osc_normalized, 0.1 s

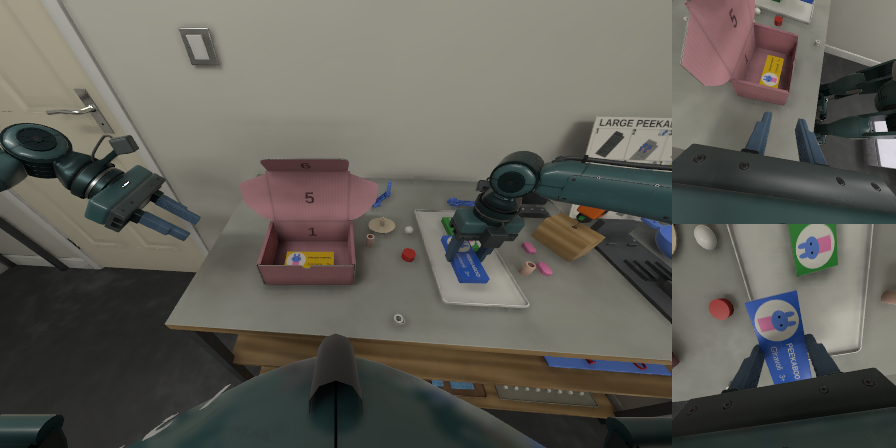R 433 -292 84, 0 1 -100, -2 -100 -1, 57. L 423 285 187, 0 -70 -71, -100 0 0, 34. Base. Head 0 43. Camera 112 0 482, 73 0 -68, 0 -100 0

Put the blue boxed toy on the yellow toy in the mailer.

[0.002, 0.031, 0.046, -0.001, -0.003, 0.077, 0.00, 0.000, 0.000, 0.000, 0.000, 0.000, 0.000, 0.38, 0.000, 0.000, 0.000, 0.000, 0.000]
